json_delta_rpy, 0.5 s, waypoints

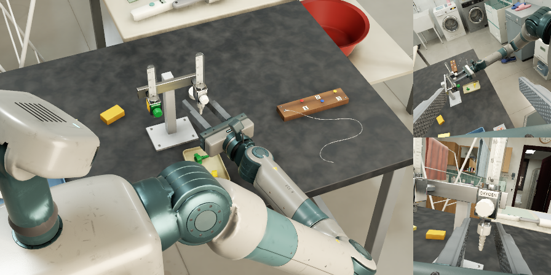R 605 -487 137, 99 14 1, 14 -99 0, 42. L 467 60 584, -21 -83 -51, -95 31 -11, 128. Camera -565 27 1329, 63 -29 -72, -43 -90 -1

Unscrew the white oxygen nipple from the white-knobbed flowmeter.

{"right": {"position": {"x": -9.7, "y": 12.7, "z": 0.8}, "rotation": {"roll": 0.4, "pitch": 0.5, "yaw": 43.6}}, "left": {"position": {"x": 0.5, "y": -0.1, "z": -0.2}}}
